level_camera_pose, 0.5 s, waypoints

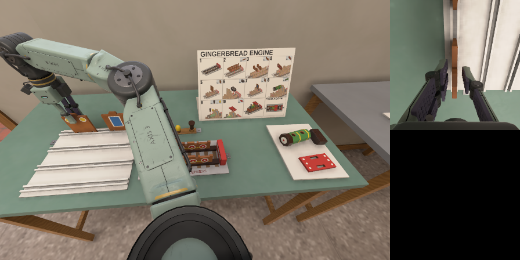R -475 402 434, 0 100 -1, 8 -1 -100, 24. Base. Head -5 48. Camera 501, 0 74 67, 100 0 0
R381600359500600499508499400024 B500500500 E500500

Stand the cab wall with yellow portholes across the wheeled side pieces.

R381601359500600500508500400009
